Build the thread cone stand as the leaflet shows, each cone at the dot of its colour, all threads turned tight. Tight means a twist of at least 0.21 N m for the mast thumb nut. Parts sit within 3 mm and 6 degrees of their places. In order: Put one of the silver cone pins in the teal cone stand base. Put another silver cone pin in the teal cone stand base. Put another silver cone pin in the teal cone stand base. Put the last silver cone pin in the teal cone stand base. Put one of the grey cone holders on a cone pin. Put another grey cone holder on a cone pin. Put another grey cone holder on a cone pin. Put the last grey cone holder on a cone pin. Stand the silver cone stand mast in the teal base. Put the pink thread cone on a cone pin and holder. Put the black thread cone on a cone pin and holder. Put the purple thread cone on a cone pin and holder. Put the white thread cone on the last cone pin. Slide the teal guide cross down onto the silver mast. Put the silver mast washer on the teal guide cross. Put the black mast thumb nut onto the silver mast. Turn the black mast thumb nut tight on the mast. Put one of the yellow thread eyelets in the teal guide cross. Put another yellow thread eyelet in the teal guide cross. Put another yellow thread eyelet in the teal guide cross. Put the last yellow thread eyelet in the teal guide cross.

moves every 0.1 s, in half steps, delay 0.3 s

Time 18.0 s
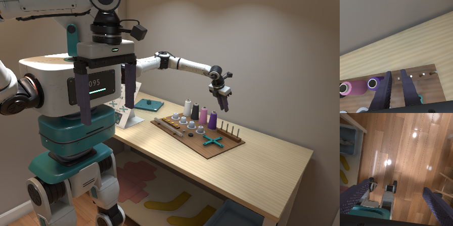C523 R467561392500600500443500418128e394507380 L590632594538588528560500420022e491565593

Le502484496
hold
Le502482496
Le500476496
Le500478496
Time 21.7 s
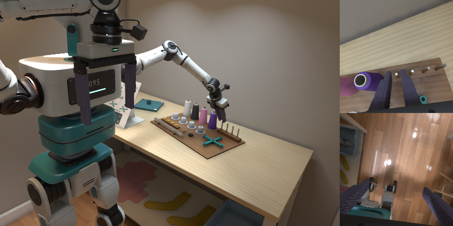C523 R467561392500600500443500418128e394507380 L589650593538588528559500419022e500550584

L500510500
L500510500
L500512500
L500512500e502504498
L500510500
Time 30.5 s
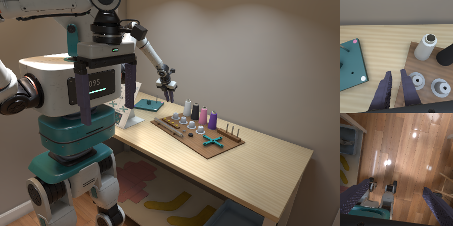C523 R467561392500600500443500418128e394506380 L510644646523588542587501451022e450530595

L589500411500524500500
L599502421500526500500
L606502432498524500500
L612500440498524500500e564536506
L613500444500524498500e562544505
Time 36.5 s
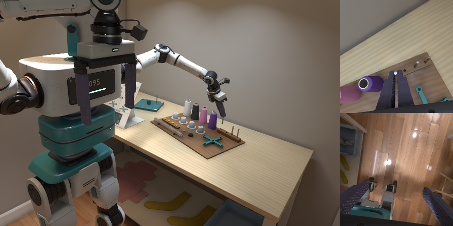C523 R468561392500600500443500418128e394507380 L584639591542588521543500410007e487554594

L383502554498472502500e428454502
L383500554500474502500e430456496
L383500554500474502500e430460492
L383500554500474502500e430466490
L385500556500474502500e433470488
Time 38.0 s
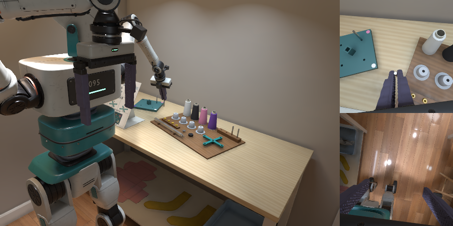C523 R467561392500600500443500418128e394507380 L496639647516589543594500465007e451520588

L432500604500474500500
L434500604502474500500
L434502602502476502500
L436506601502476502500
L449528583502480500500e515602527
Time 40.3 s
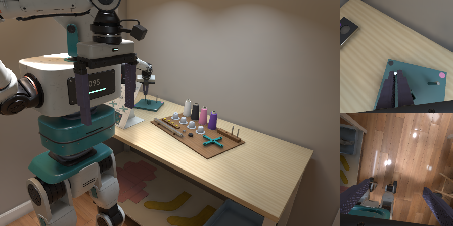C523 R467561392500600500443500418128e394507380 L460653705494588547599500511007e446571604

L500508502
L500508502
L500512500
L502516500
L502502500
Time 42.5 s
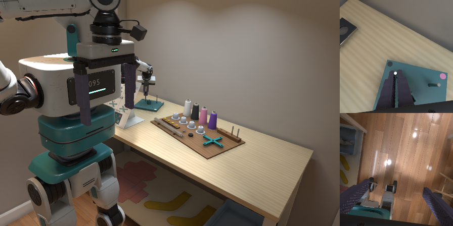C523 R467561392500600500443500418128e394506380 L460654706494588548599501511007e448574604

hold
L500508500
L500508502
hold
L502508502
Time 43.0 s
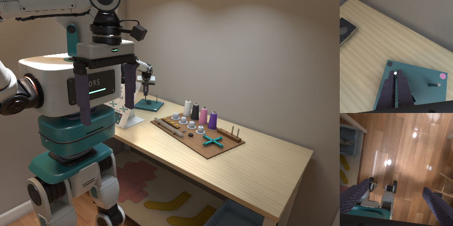C523 R467561392500600500443500418128e394507380 L460654706495588547599500510007e448574603

L504508502
L504508500
L506506498
hold
L504508496
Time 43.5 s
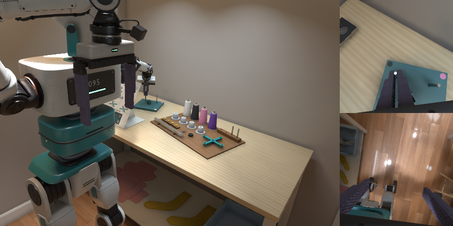C523 R467561392500600500443500418128e394507380 L460654706494588547599501511007e450575603

hold
L504508494
L502508492
L500508492
L498508494
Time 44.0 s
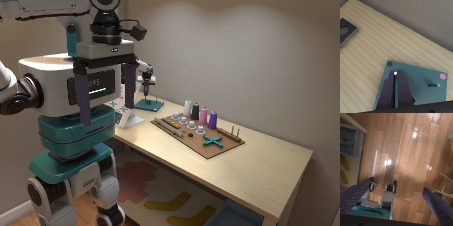C523 R467561392500600500443500418128e394507380 L461654706494588548599501511007e448574604

L496508496
L496508498
L494508500
L494508500
L494508502
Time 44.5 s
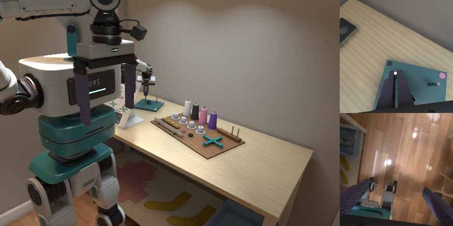C523 R467561392500600500443500418128e394506380 L461654705495588548599500510007e446572604

L494508504
L494508506
L496508506
L496508508
L502508504
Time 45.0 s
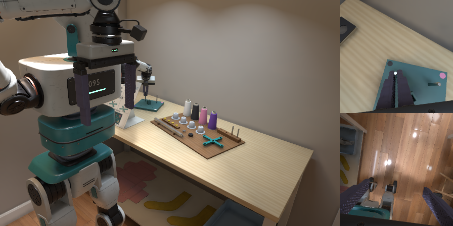C523 R467561392500600500443500418128e394506380 L460654705496588547599499510007e448574603

L504508504
L506508502
L510508501
L510508499
L510508497
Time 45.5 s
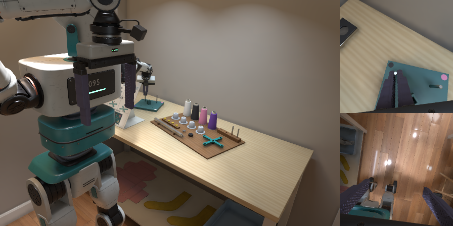C523 R467561392500600500443500418128e394507380 L460654706494588547599501511007e451577603

L510508495
L508508492
L504508492
L502508492
L503508490
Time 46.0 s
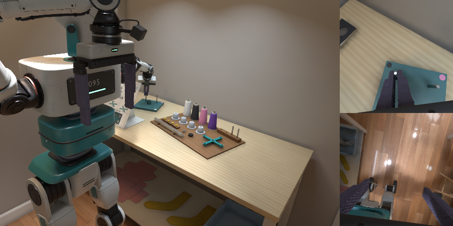C523 R467561392500600500443500418128e394507380 L461654706494588548599501511007e450576603

hold
L501508490
hold
L500508492
L498508494
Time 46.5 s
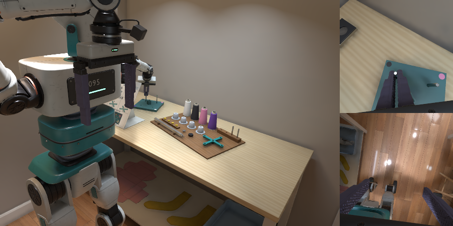C523 R467561392500600500443500418128e394507380 L461654705494587548599501511007e447573604

hold
L502506498
hold
L502502498500500500500
L502504498
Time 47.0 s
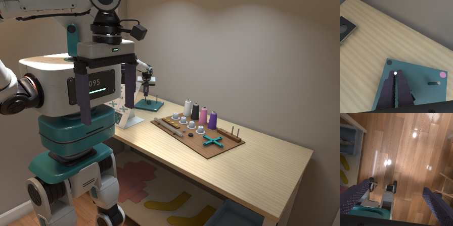C523 R467561392500600500443500418128e394507380 L461656705495588547599500510007e446572604

L502506500
L502506500500500500500
L502504500502500500500
L500504500
L500506500
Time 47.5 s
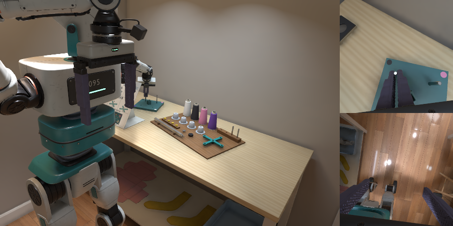C523 R467561392500600500443500418128e394506380 L461657705494588548599501511007e447574603

L500508500500500500500
L500506500
L500508500
L498510500
L498510500498500502500
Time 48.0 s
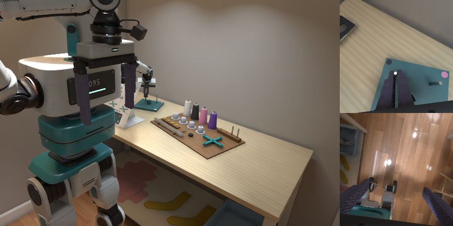C523 R467561392500600500443500418128e394506380 L461658705494587549599501511007e447574603

hold
hold
hold
L498508498
L500502502500500500500
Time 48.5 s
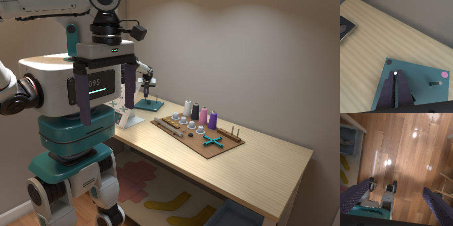C523 R467561392500600500443500418128e394506380 L461658705493587549599502511007e448575603

hold
hold
hold
hold
L500504502500500500516
hold
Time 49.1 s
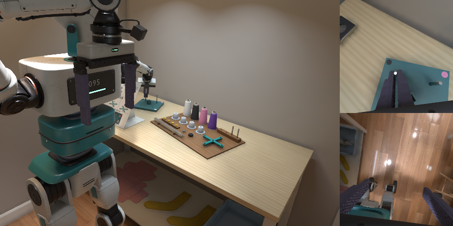C523 R467561392500600500443500418128e394507380 L461658705493587548599502511007e448574603

hold
L500502502
hold
hold
hold
hold
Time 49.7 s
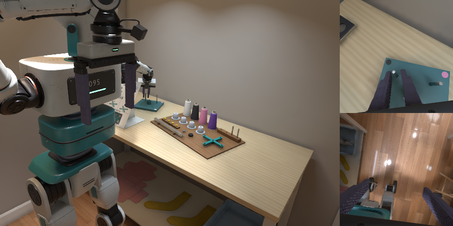C523 R468561392500600500443500418128e394507380 L461658705493587548599502510023e448575603

hold
hold
L498500500
hold
hold
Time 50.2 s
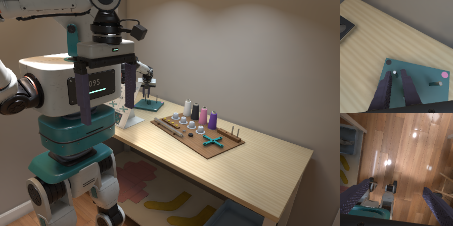C523 R467561392500600500443500418128e394506380 L461658705493587548599502510023e448575603

hold
L500472500
L500440498e472452500
L511416489500502500500
L529408476500506500500
L559436451500516500500
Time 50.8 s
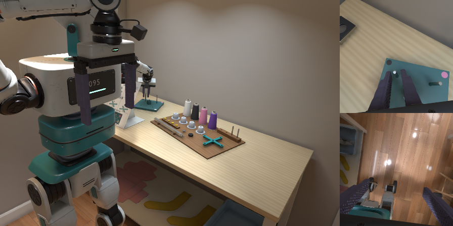C523 R468561392500600500443500418128e394507380 L461656705493587548599502511023e447573604

L584470427498524500500
L595492417498526500500
L597500415498526498500
L599504413498526498500
L597502413498526500500
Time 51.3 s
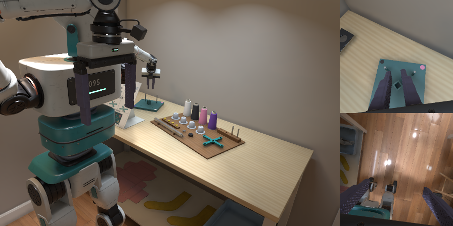C523 R467561392500600500443500418128e394507380 L473637694498587549600502500023e440550601

L597502413498526500500
L599502413498526498500
L597502413498526500500
L595502415498526500500e530492498
L597502415498526500500
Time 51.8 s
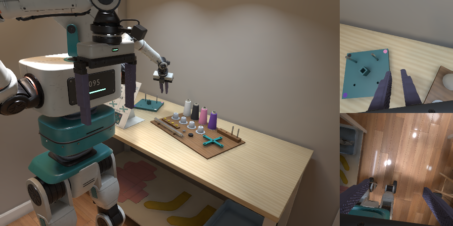C523 R467561392500600500443500418128e394507380 L500637671510587548597502475023e446536597

L597500415498526498500
L595502413498526498500
L595500413498526500500e538512502
L595500413498526500500e540520504
L595500415498526500500e544522502
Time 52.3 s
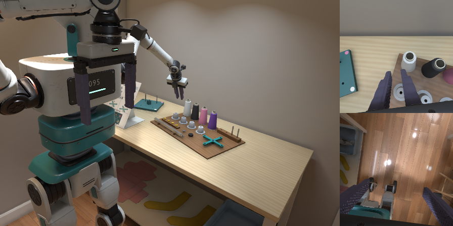C523 R467561392500600500443500418128e394506380 L527637646522588543588502452023e456533596

L595500415500526500500e548526501
L597500413500526498500e550534501
L597500413498526498500
L595500413498526498500
L593500413500526498500
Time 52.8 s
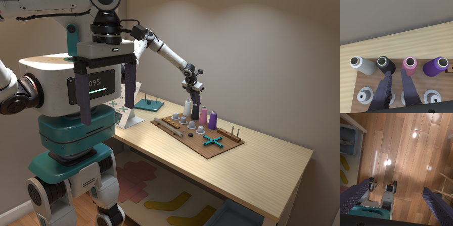C523 R467561392500600500443500418128e394506380 L554637622531588535573502431023e469538596

L595500413500526500500
L595500413500526500500
L593504415500524498500
L584518423498522498500
L570532436498520498500
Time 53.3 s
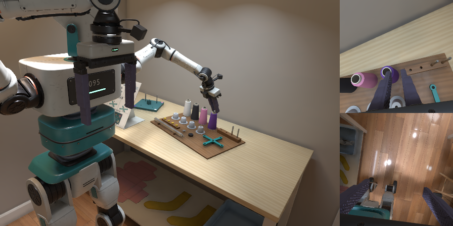C523 R467561392500600500443500418128e394506380 L580637597539588526553501415023e485551594

L542542460500512498500
L517544485
L504528498
hold
hold
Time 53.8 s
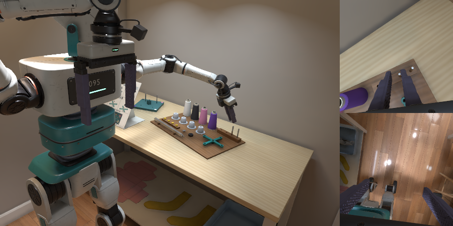C523 R468561392500600500443500418128e394506380 L600644579543589517537500407023e500569586

hold
L500502500500502500500
L500506498
L500510498
L500512498
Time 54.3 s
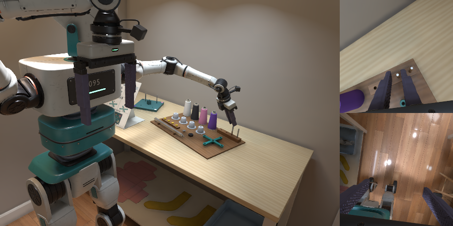C523 R467561392500600500443500418128e394507380 L601647578544588517536500407023e501570586

L502510500
L502510500
L500510500
L500510500
L500510500
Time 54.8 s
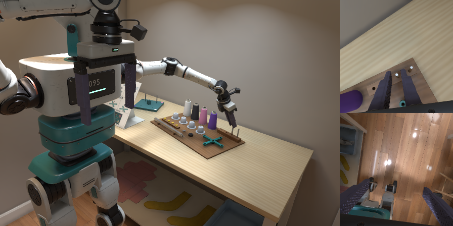C523 R467561392500600500443500418128e394507380 L601650578544588517536500407023e502571585

L500510498
L500510500
L500510500
L500510500
L500512500
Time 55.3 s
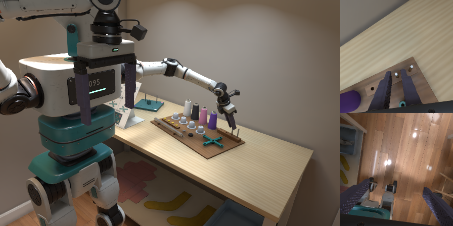C523 R467561392500600500443500418128e394507380 L601653578544588517536500407023e502572585

L500512500
L500510500
L500508500
hold
hold
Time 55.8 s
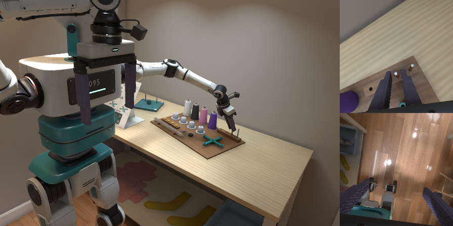C523 R467561392500600500443500418128e394507380 L601656578544588517536500407023e502573584

L500500500500500498478
hold
hold
hold
hold
